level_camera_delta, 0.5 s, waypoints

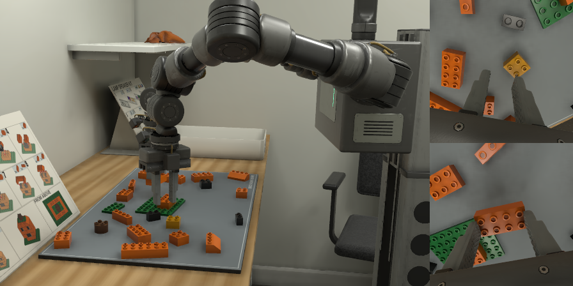R -157 385 1442, 0 100 0, 40 0 92, 57. L -109 377 1179, 0 100 0, 85 0 52, 30. Base. Camera 1242, 0 20 98, 100 -2 0

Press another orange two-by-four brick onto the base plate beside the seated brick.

R500500498501500500490 L501500497500500500500 B500500600
